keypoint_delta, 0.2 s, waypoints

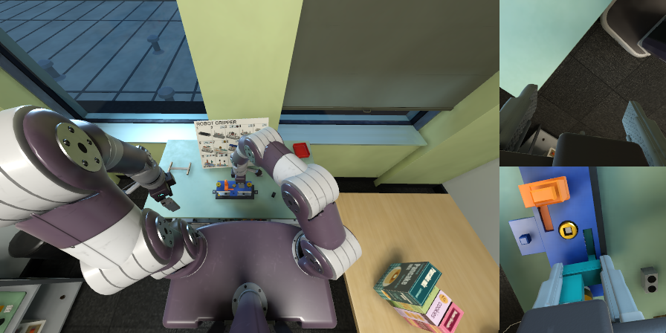R -43 803 406, 0 100 -1, 0 1 100, 37. L -285 567 232, 0 100 0, 49 0 -87, 94. Base. Head 0 58. Camera 915, 0 85 53, 100 0 0

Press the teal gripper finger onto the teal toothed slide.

R499502500500501510500501490 L500500500 B500500500
